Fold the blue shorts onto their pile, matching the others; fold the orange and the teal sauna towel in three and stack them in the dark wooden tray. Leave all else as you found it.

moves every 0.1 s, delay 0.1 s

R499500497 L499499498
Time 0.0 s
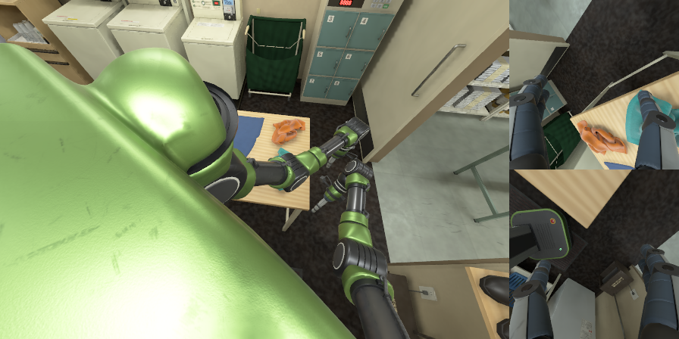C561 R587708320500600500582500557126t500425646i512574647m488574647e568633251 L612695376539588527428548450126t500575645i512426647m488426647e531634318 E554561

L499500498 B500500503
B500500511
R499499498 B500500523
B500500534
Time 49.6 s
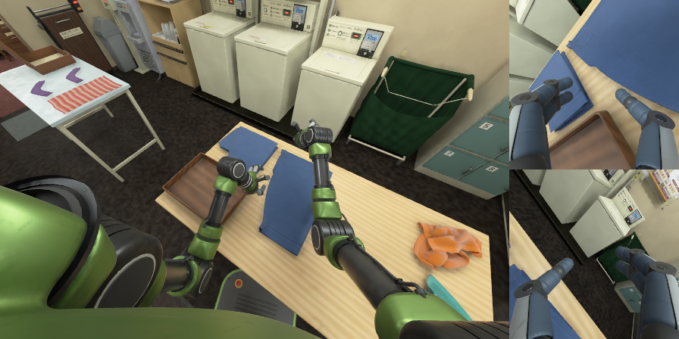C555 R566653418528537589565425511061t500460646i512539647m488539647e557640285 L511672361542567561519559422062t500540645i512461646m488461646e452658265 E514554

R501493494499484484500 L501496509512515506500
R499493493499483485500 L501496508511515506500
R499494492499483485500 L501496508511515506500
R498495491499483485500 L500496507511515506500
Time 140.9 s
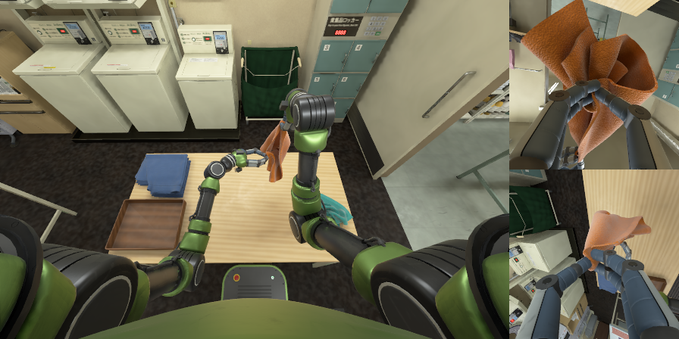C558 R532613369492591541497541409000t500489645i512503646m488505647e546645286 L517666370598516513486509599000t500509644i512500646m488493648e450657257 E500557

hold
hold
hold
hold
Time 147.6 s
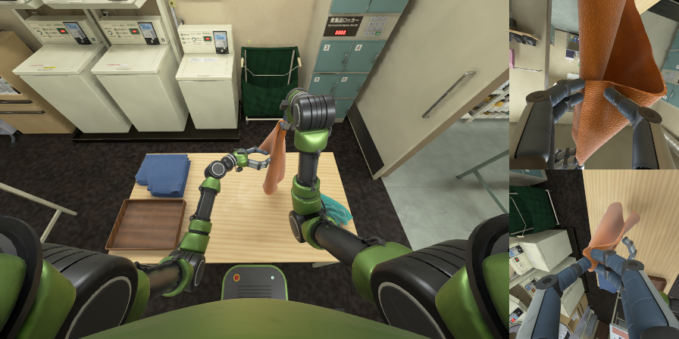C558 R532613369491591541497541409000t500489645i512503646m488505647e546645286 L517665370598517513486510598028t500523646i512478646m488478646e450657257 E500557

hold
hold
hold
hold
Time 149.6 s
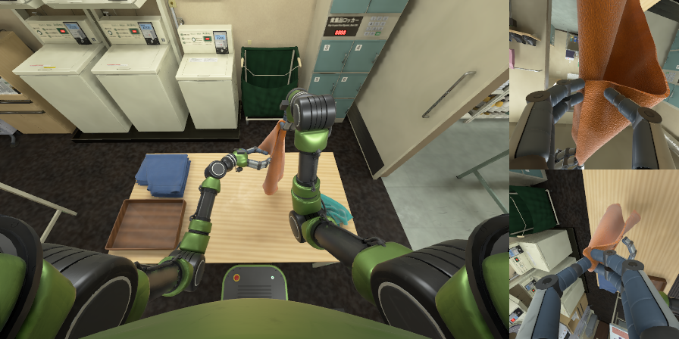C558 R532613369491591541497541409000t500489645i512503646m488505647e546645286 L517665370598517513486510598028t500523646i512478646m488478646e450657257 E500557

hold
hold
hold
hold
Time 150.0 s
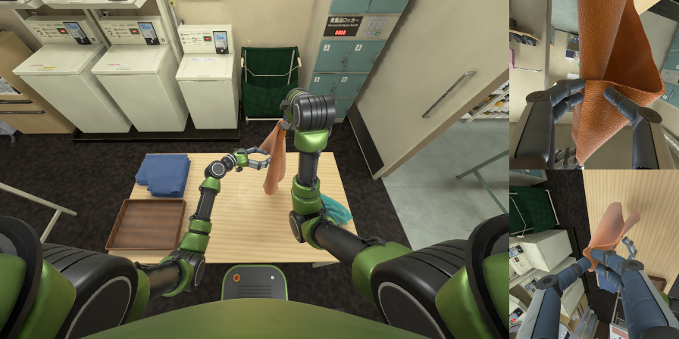C558 R532613369491591541497541409000t500489645i512503646m488505647e546645286 L517665370598517513486510598028t500523646i512478646m488478646e450657257 E500557

hold
hold
hold
hold
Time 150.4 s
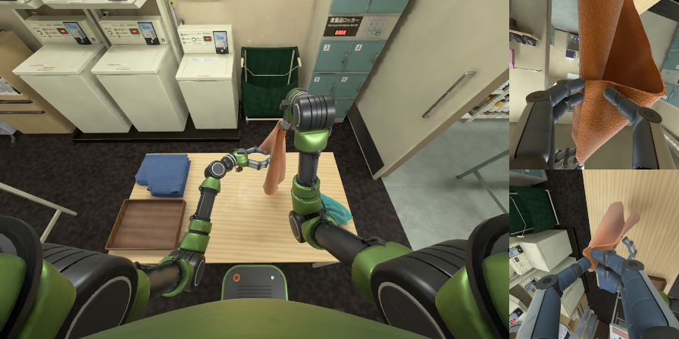C558 R532613369491591541497541409000t500489645i512503646m488505647e546645286 L517665370598517513486510598028t500523646i512478646m488478646e450657257 E500557

hold
hold
hold
hold
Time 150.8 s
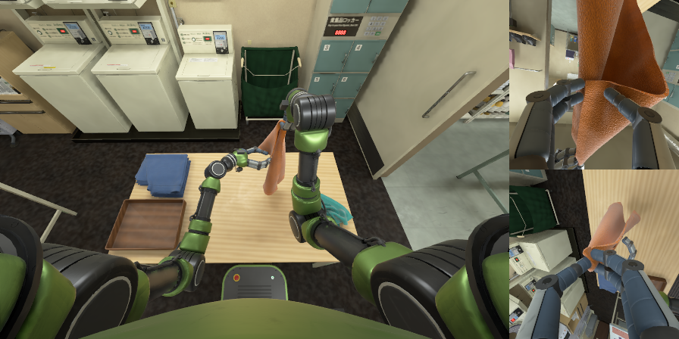C558 R532613369491591541497541409000t500489645i512503646m488505647e546645286 L517665370598517513486510598028t500523646i512478646m488478646e450657257 E500557

hold
hold
hold
hold
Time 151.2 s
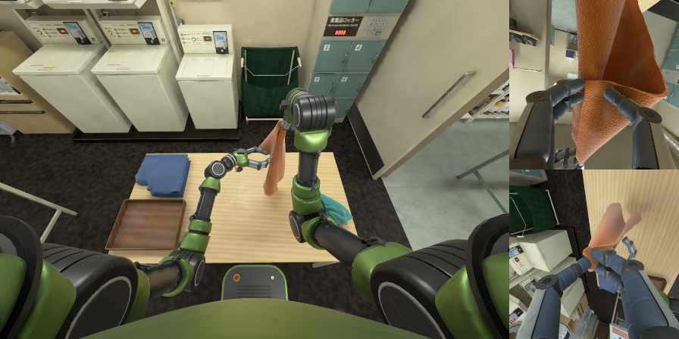C558 R532613369491591541497541409000t500489645i512503646m488505647e546645286 L517665370598517513486510598028t500523646i512478646m488478646e450657257 E500557

hold
L500500497500499500500t500508500i500492500m500493500
L500500497500497500500
L500499496500495500500
L501498496500492500500m500497500
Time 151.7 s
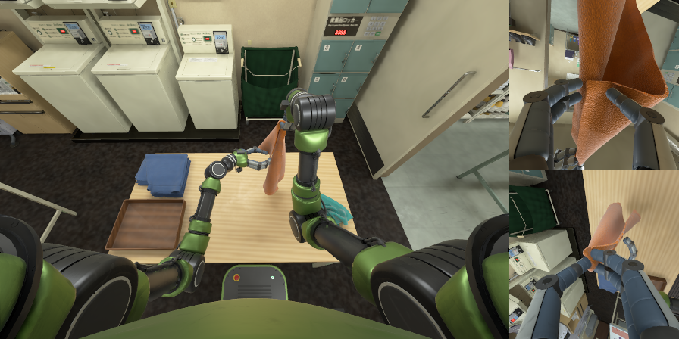C558 R532613369491591541497541409000t500489645i512503646m488505647e546645286 L517665370598517514484510598038t500528646i512473646m488473646e450657256 E500557

L501498495500490500500
L502498495500489500500
L501498495500488500500
L502498495500488500500
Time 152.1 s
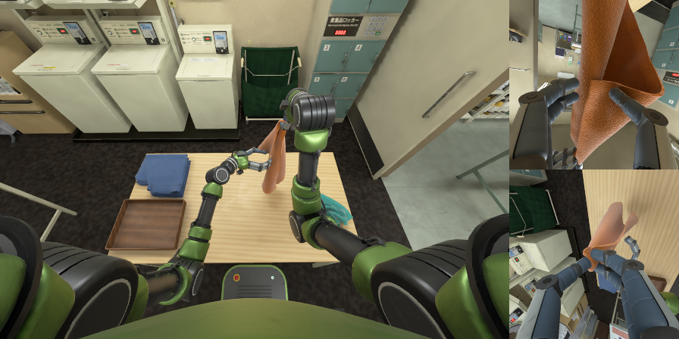C558 R532613369491591541497541409000t500489645i512503646m488505647e546645287 L517665369595517524474510596044t500531646i512470646m488471646e449658251 E500557

L502498496500488500500
L502499496500488500500
L503498497501488500500
L503499497501488500500
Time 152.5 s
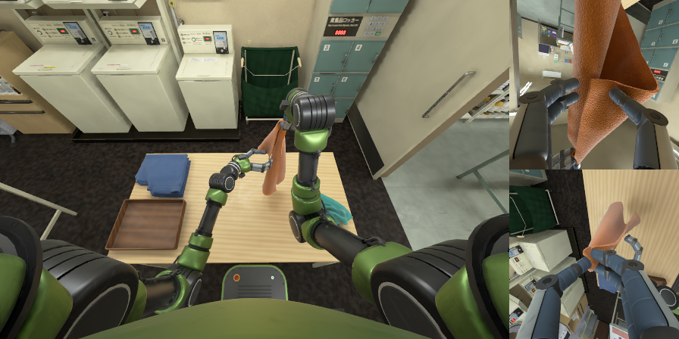C558 R532613369491591541497541409000t500489645i512503646m488505647e546645287 L518664369591517538460510591044t500531646i512470646m488471646e448658245 E500557

L505499497500488500500
L505499498500487500500
L505499498500487500500
L505499498501488500500
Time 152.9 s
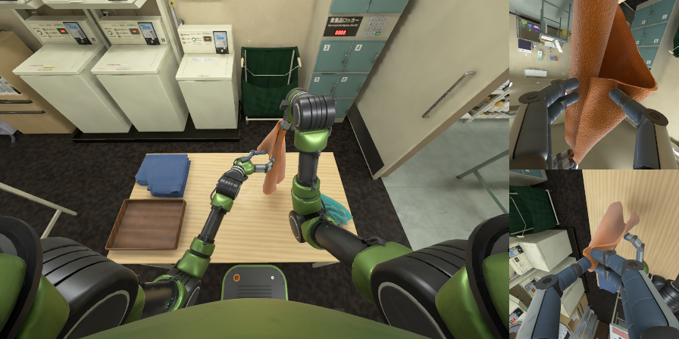C558 R532613369491591541497541409000t500489645i512503646m488505647e546645287 L519664369584518551447510584044t500531646i512470646m488471646e447658242 E500557

L505499499500488500500
L504499500500489499500
L503499502
L502499504501496500500
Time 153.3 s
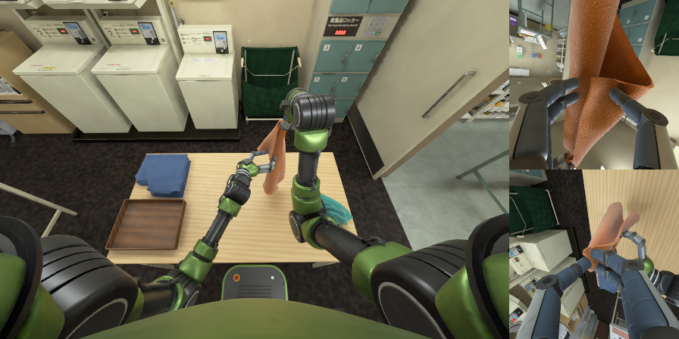C558 R532613369491591541497541409000t500489645i512503646m488505647e546645287 L520663369576518562436510576044t500531646i512470646m488471646e447658242 E500557

L501500504
L501500503
L500501501
hold
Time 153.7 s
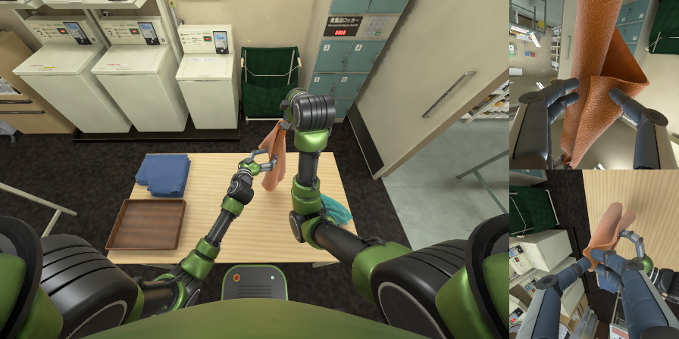C558 R532613369491591541497541409000t500489645i512503646m488505647e546645287 L520663371574517565433510574044t500531646i512470646m488471646e448658243 E500557

L500501499
hold
hold
hold
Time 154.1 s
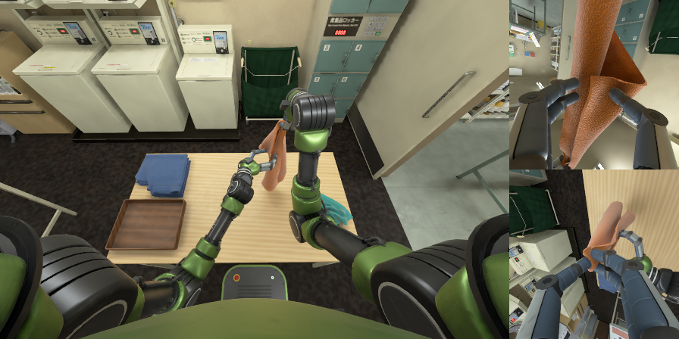C558 R532613369491591541497541409000t500489645i512503646m488505647e546645287 L520663371574517565433510574044t500531646i512470646m488471646e448658243 E500557

hold
hold
hold
hold
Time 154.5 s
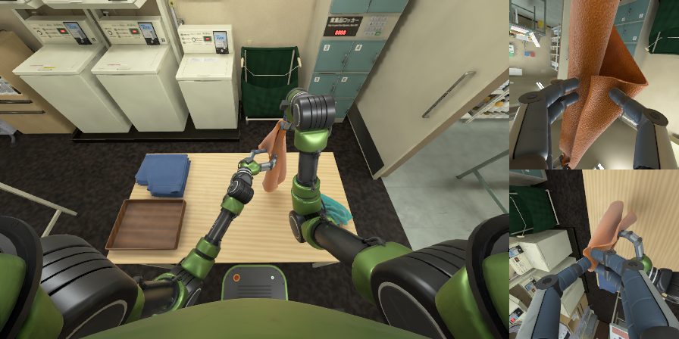C558 R532613369491591541497541409000t500489645i512503646m488505647e546645287 L520663371574517565433510574044t500531646i512470646m488471646e448658243 E500557

hold
hold
hold
hold
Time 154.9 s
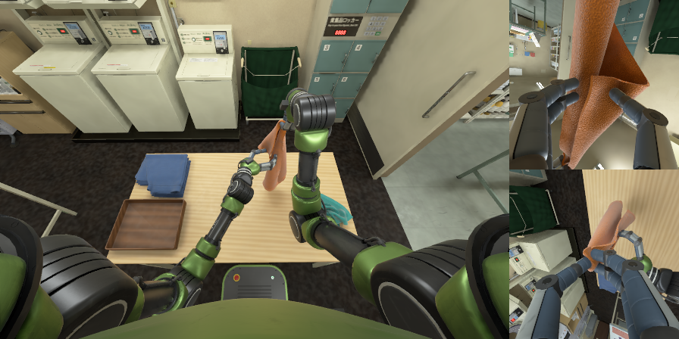C558 R532613369491591541497541409000t500489645i512503646m488505647e546645287 L520663371574517565433510574044t500531646i512470646m488471646e448658243 E500557

hold
hold
hold
hold
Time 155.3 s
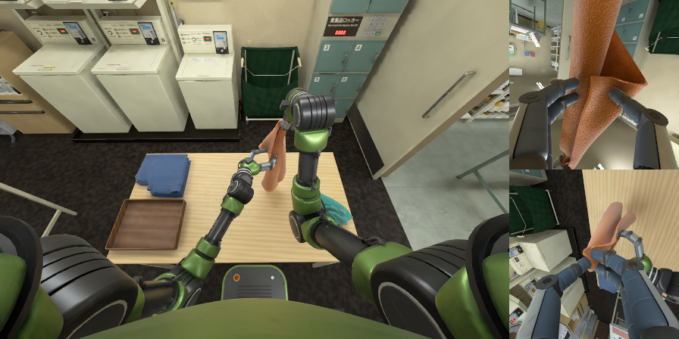C558 R532613369491591541497541409000t500489645i512503646m488505647e546645287 L520663371574517565433510574044t500531646i512470646m488471646e448658243 E500557

hold
hold
hold
hold
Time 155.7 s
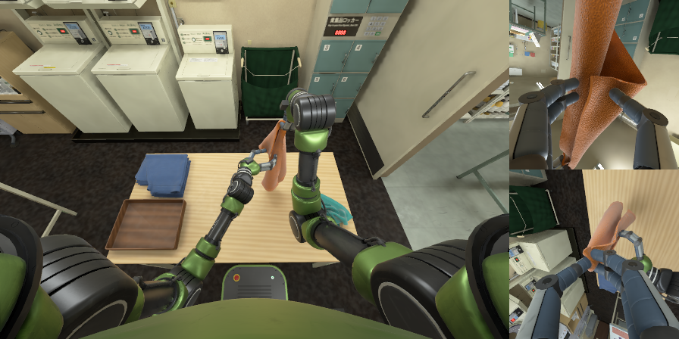C558 R532613369491591541497541409000t500489645i512503646m488505647e546645287 L520663371574517565433510574044t500531646i512470646m488471646e448658243 E500557

hold
hold
hold
hold
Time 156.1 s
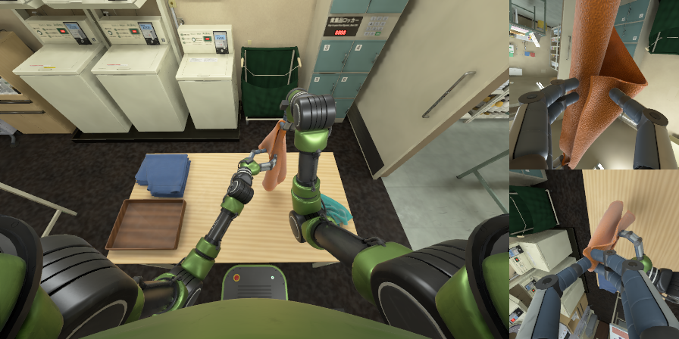C558 R532613369491591541497541409000t500489645i512503646m488505647e546645287 L520663371574517565433510574044t500531646i512470646m488471646e448658243 E500557

hold
hold
hold
hold
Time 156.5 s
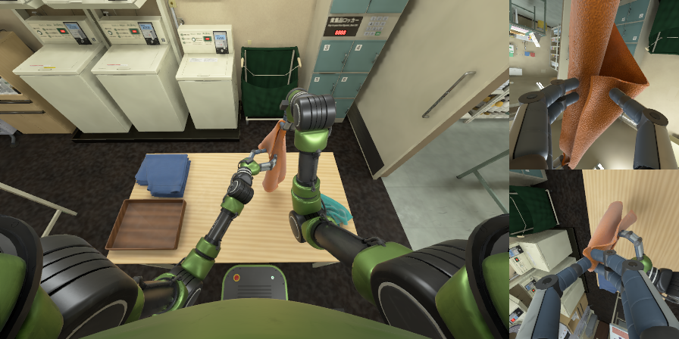C558 R532613369491591541497541409000t500489645i512503646m488505647e546645287 L520663371574517565433510574044t500531646i512470646m488471646e448658243 E500557

hold
hold
hold
hold
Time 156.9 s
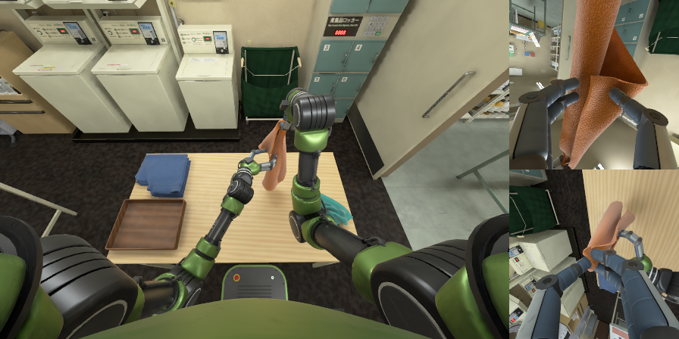C558 R532613369491591541497541409000t500489645i512503646m488505647e546645287 L520663371574517565433510574044t500531646i512470646m488471646e448658243 E500557

hold
hold
hold
hold
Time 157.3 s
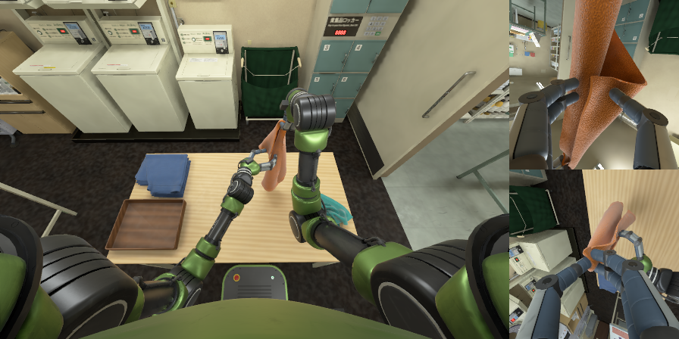C558 R532613369491591541497541409000t500489645i512503646m488505647e546645287 L520663371574517565433510574044t500531646i512470646m488471646e448658243 E500557

hold
hold
hold
hold
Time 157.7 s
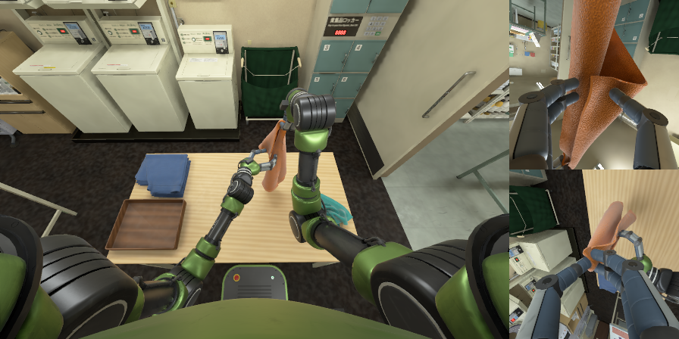C558 R532613369491591541497541409000t500489645i512503646m488505647e546645287 L520663371574517565433510574044t500531646i512470646m488471646e448658243 E500557

hold
hold
hold
hold
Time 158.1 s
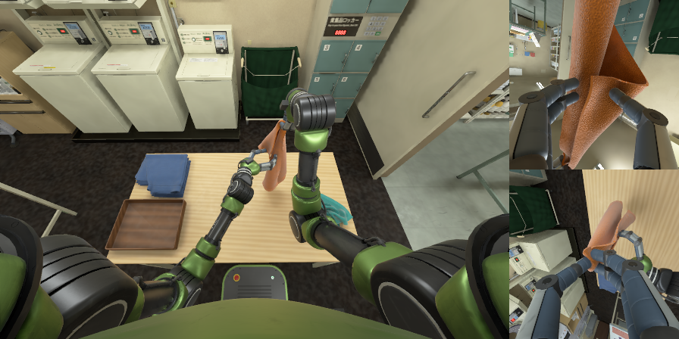C558 R532613369491591541497541409000t500489645i512503646m488505647e546645287 L520663371574517565433510574044t500531646i512470646m488471646e448658243 E500557

hold
hold
hold
hold
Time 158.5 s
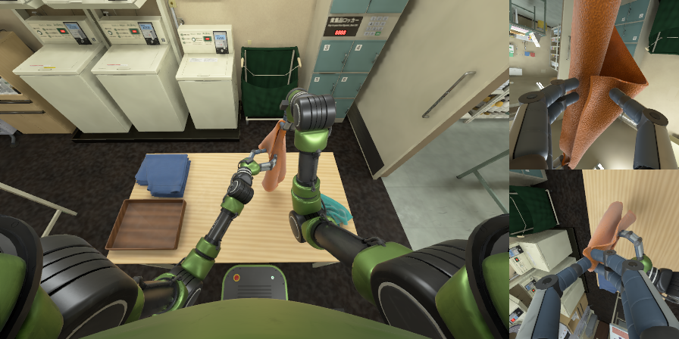C558 R532613369491591541497541409000t500489645i512503646m488505647e546645287 L520663371574517565433510574044t500531646i512470646m488471646e448658243 E500557

hold
hold
hold
hold
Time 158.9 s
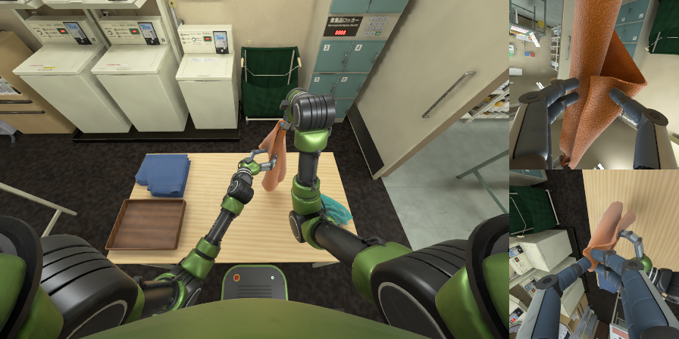C558 R532613369491591541497541409000t500489645i512503646m488505647e546645287 L520663371574517565433510574044t500531646i512470646m488471646e448658243 E500557

hold
hold
hold
hold
hold
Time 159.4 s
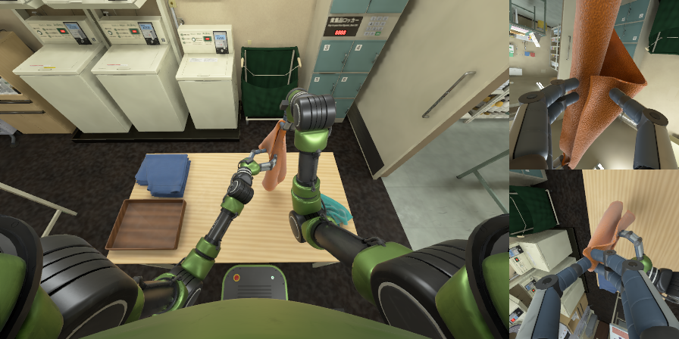C558 R532613369491591541497541409000t500489645i512503646m488505647e546645287 L520663371574517565433510574044t500531646i512470646m488471646e448658243 E500557

hold
hold
hold
hold
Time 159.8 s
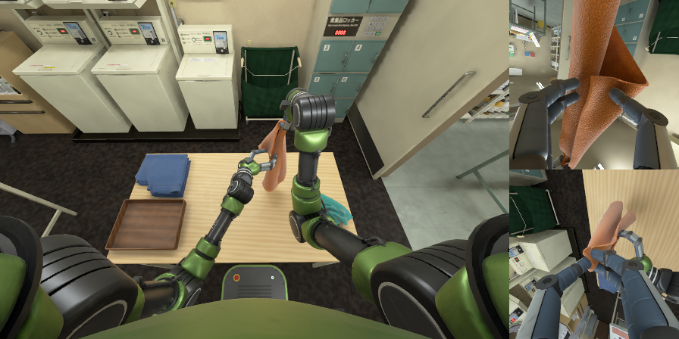C558 R532613369491591541497541409000t500489645i512503646m488505647e546645287 L520663371574517565433510574044t500531646i512470646m488471646e448658243 E500557

hold
hold
hold
hold
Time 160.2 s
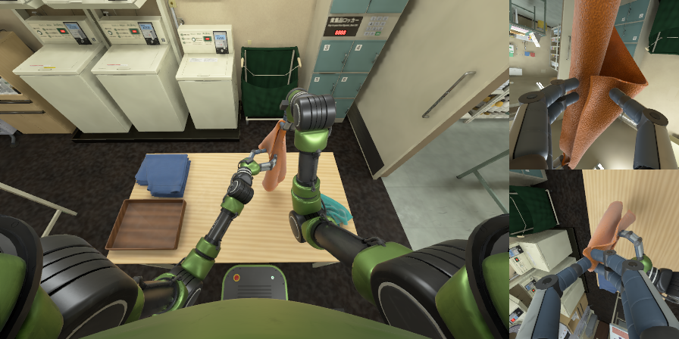C558 R532613369491591541497541409000t500489645i512503646m488505647e546645287 L520663371574517565433510574044t500531646i512470646m488471646e448658243 E500557

hold
Lt500494500i500506500m500505500
Lt500488500i500512500m500511500
Lt500488500m500511500
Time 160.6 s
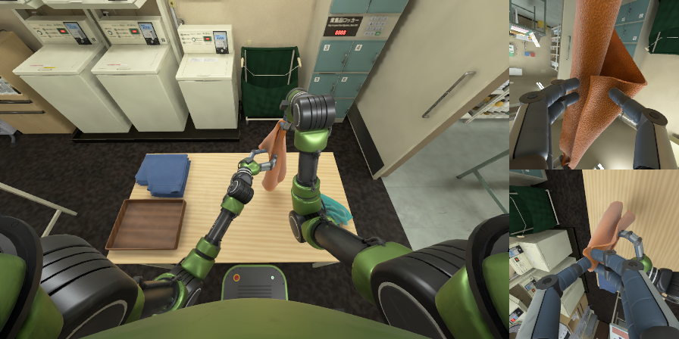C558 R532613369491591541497541409000t500489645i512503646m488505647e546645287 L520663371574517565433510574039t500529646i512472646m488472646e448658243 E500557

hold
Lt500490496i500507498m500507498
Lt500482492i500513495m500513495
Lt500479490i500517494m500517494
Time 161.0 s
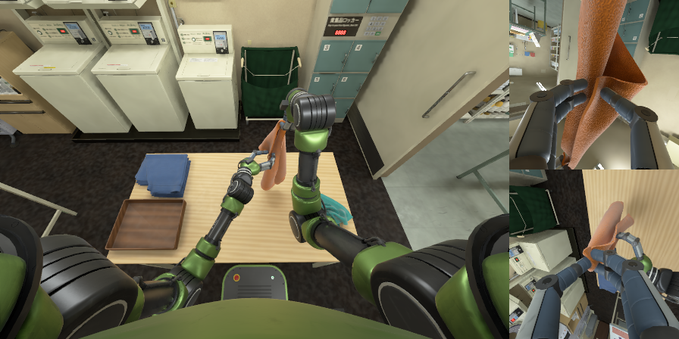C558 R532613369491591541497541409000t500489645i512503646m488505647e546645287 L520663371574517565433510574015t500516644i512483646m488483646e448658243 E500557

Lm500513495
Lt500489496i500510497m500510497
L501501499t500491497i500508498m500508498
L502501499t500492497i500506498m500507498
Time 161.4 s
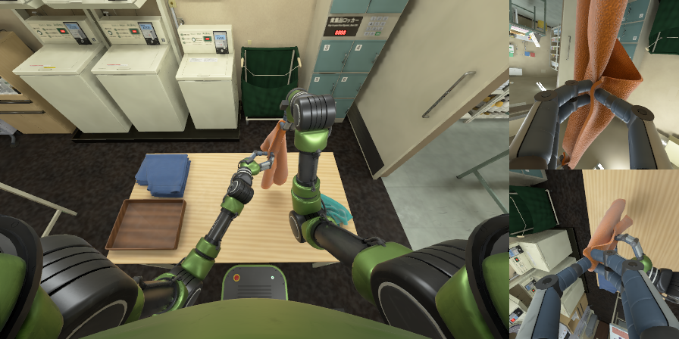C558 R532613369491591541497541409000t500489645i512503646m488505647e546645287 L520663371574517565433510574002t500508642i512490644m488489644e448658243 E500557

L503502500t500494498i500506498m500506498
L504502500t500496499i500503499m500504499
L505502501t500499500i500501500m500502500
L505502501t500501501i500500501m500500501
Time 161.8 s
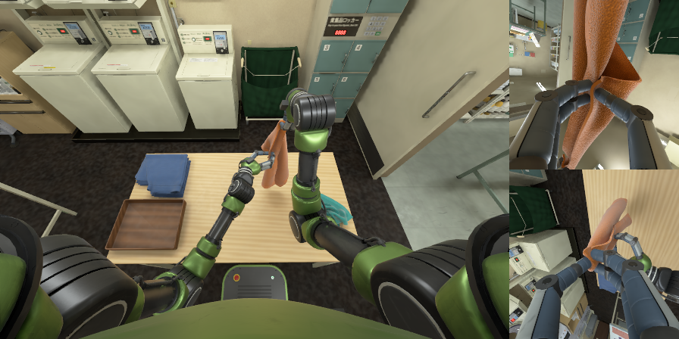C558 R532613369491591541497541409000t500489645i512503646m488505647e546645287 L521663372574517565433509574003t500509642i512489645m488488645e449658244 E500557

L505502502t500502502i500499501m500500501
L505503502m500499501
L505503501t500502501
L504502501
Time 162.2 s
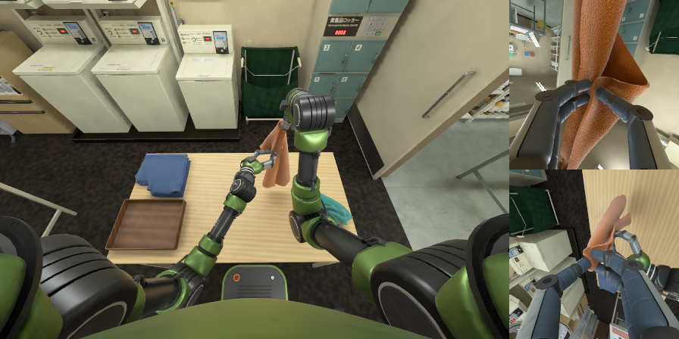C558 R532613369491591541497541409000t500489645i512503646m488505647e546645287 L523664373574517565433509574007t500511644i512488646m488487646e449658246 E500557

L503501500
hold
Li500499500
Lt500501501
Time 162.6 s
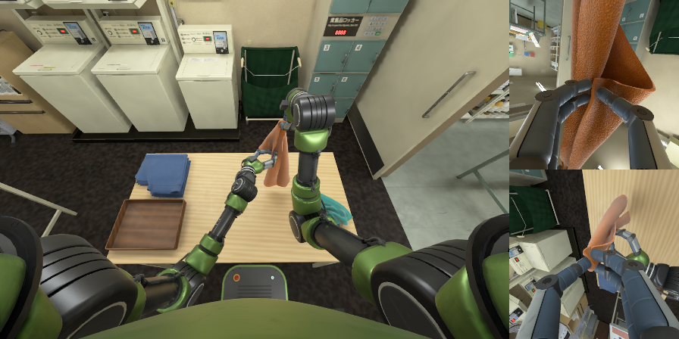C558 R532613369491591541497541409000t500489645i512503646m488505647e546645287 L524664374574517565433509574008t500512645i512488646m488487646e450658247 E500557

hold
hold
hold
Lm500499500
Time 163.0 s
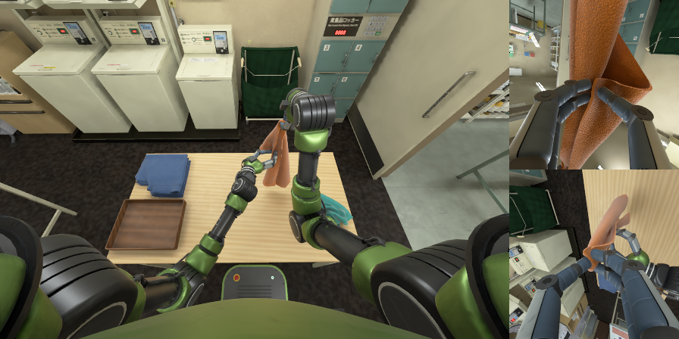C558 R532613369491591541497541409000t500489645i512503646m488505647e546645287 L524664374574517565433509574009t500513645i512487646m488487646e450658247 E500557

hold
hold
hold
Li500500501
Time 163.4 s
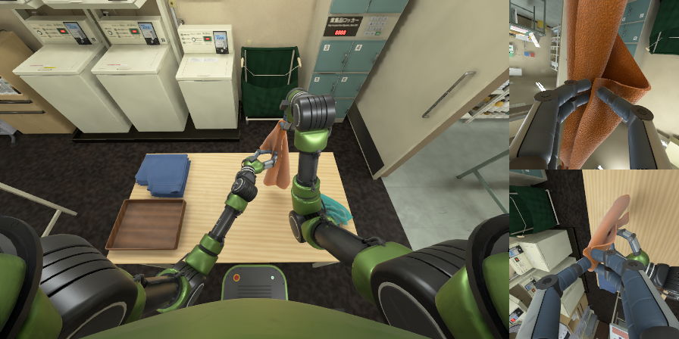C558 R532613369491591541497541409000t500489645i512503646m488505647e546645287 L524664374574517565433510574010t500513645i512487646m488486646e450658247 E500557

hold
hold
hold
hold
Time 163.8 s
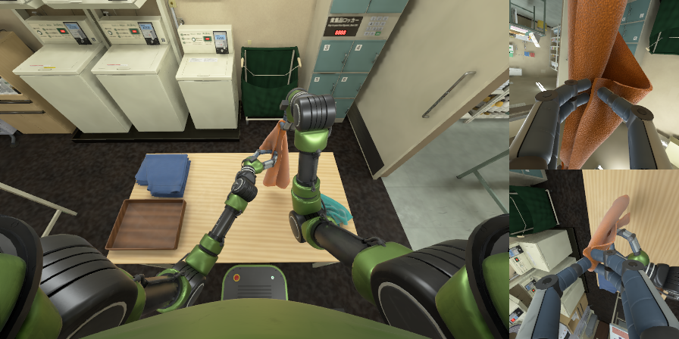C558 R532613369491591541497541409000t500489645i512503646m488505647e546645287 L524664374574517565433509574010t500513645i512487647m488486646e450658247 E500557

hold
hold
hold
hold
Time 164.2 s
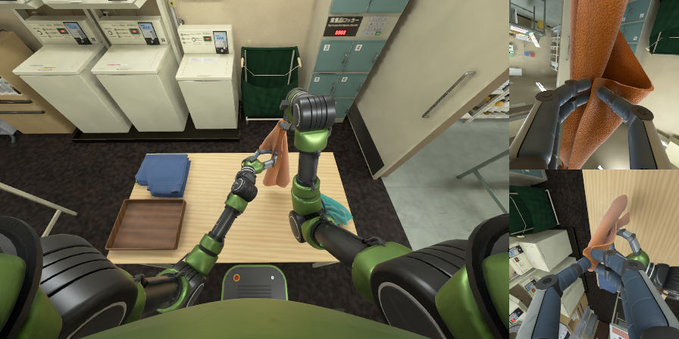C558 R532613369491591541497541409000t500489645i512503646m488505647e546645287 L524664374574517565433510574010t500513645i512487647m488486646e450658247 E500557

hold
hold
hold
hold
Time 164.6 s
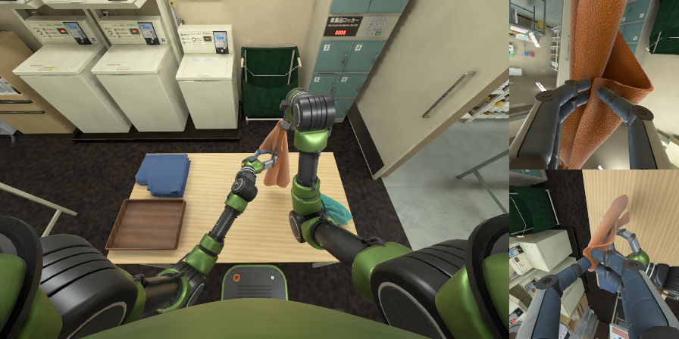C558 R532613369491591541497541409000t500489645i512503646m488505647e546645287 L524664374574517565433509574010t500513645i512487647m488486646e450658247 E500557

hold
hold
hold
hold
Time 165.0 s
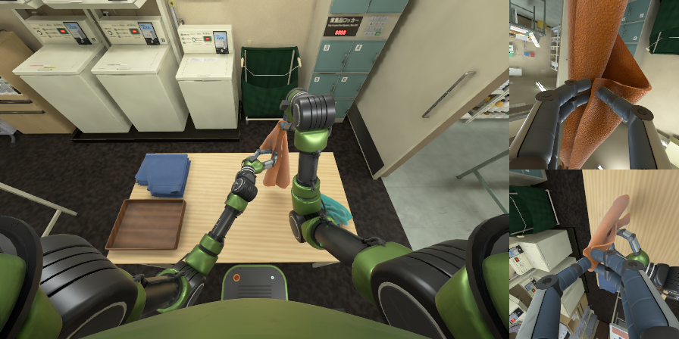C558 R532613369491591541497541409000t500489645i512503646m488505647e546645287 L524664374574517565433509574010t500513645i512487647m488486646e450658247 E500557

hold
hold
hold
hold
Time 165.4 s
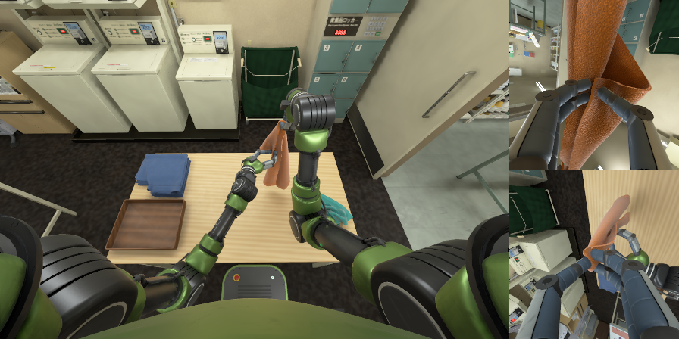C558 R532613369491591541497541409000t500489645i512503646m488505647e546645287 L524664374574517565433509574010t500513645i512487647m488486646e450658247 E500557

hold
hold
hold
hold
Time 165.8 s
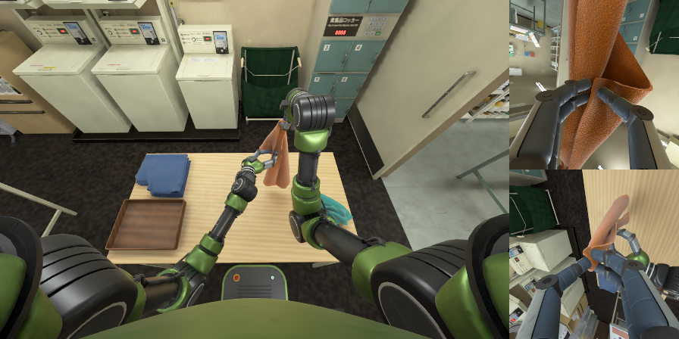C558 R532613369491591541497541409000t500489645i512503646m488505647e546645287 L524664374574517565433509574010t500513645i512487647m488486646e450658247 E500557

hold
hold
hold
hold
L501501499t500498499i500501499m500502500
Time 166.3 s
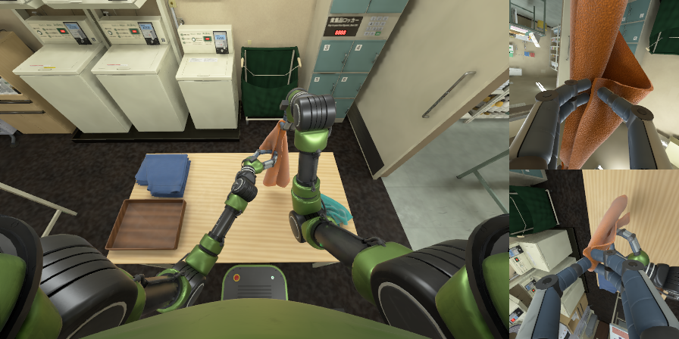C558 R532613369491591541497541409000t500489645i512503646m488505647e546645287 L524664374574517565433509574010t500513645i512487647m488486646e450658247 E500557

L502501500t500491496i500507497m500507498
Lt500484493i500512495m500513496
L502501499t500481490i500515493m500516493
Lt500483491i500514494
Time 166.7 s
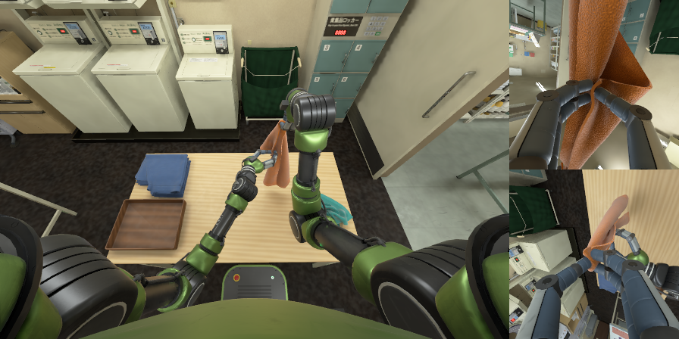C558 R532613369491591541497541409000t500489645i512503646m488505647e546645287 L524664374574517565433509574001t500509643i512491645m488490646e450658247 E500557

Lt500483491
hold
hold
hold
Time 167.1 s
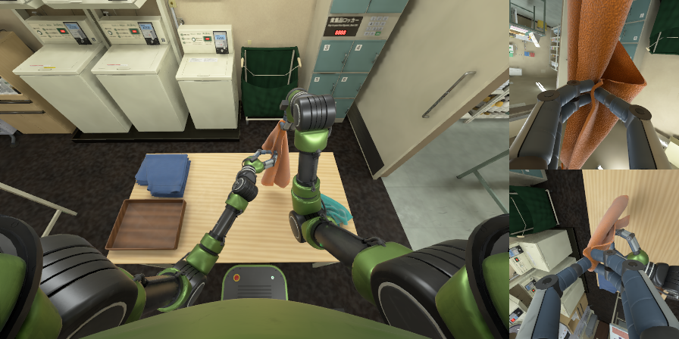C558 R532613369491591541497541409000t500489645i512503646m488505647e546645287 L524664374574517565433509574000t500508643i512491645m488490646e450658247 E500557

hold
hold
hold
hold
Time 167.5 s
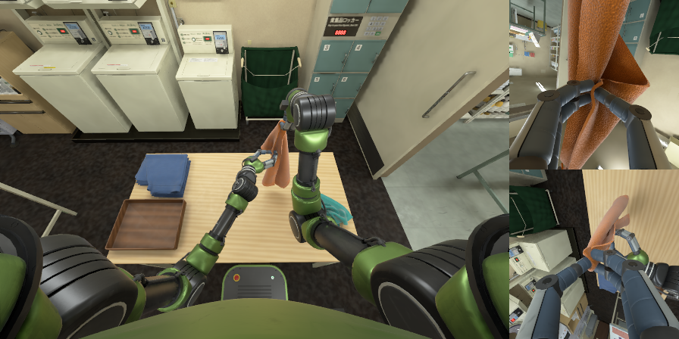C558 R532613369491591541497541409000t500489645i512503646m488505647e546645287 L524664374574517565433509574000t500508643i512491645m488490646e450658247 E500557

hold
L500501498
L498501497500501500500
L496500496500503500500
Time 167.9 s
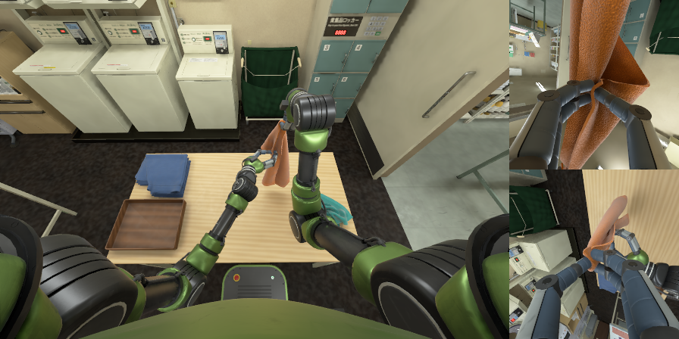C558 R532613369491591541497541409000t500489645i512503646m488505647e546645287 L524664374574517565433509574000t500508643i512491645m488490646e450658247 E500557

L492499495500505500500
L489498494500506500500
L486497493500507500500
L484496493500508500500
